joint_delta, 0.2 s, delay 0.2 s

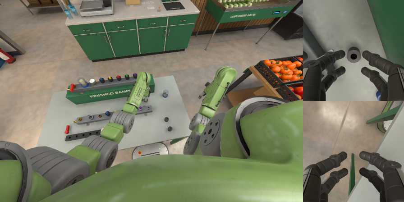R joints 41 -1 42 74 115 154 -41, 403 -478 971, 0 0 -100, -42 91 0, 22, tips 18 -19 146, 18 19 147, -18 19 146, -18 -19 146. L joints -28 21 26 47 142 114 -37, 535 -41 879, -1 0 -100, 89 -45 -1, 31, tips 19 24 146, 18 -24 147, -18 -24 147, -18 24 147. Torso joints 812. Base. Head -10 62. Camera 97 -14 1640, 46 -8 -88, -18 -98 0

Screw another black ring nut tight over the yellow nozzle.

R500499501500500500500499t500500500i500499500m500500500r500500500 L500522453481533431534499t500499500i500501500m500502500r500499500 B500500500 E500500
